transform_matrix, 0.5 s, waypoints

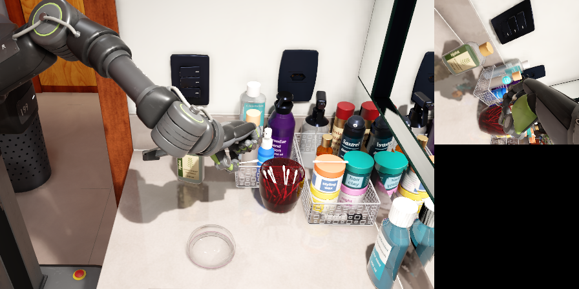R 605 -210 122, 46 5 -89, 31 93 21, 0, tips 18 36 98, 24 50 100, 6 50 71, -12 46 64, -26 44 58. Camera 552 -874 630, 1 82 -58, 100 0 1
matrix: -0.830 0.313 0.461 0.605 0.374 0.926 0.045 -0.210 -0.413 0.210 -0.886 0.122; gripper: 0.000; thumb: 0.018 0.036 0.098; index: 0.024 0.050 0.100; middle: 0.006 0.050 0.071; ring: -0.012 0.046 0.064; little: -0.026 0.044 0.058

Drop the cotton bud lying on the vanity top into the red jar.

matrix: -0.602 0.309 0.736 0.681 0.376 0.923 -0.081 -0.195 -0.704 0.228 -0.672 0.122; thumb: 0.018 0.037 0.098; index: 0.024 0.050 0.099; ring: -0.012 0.046 0.063
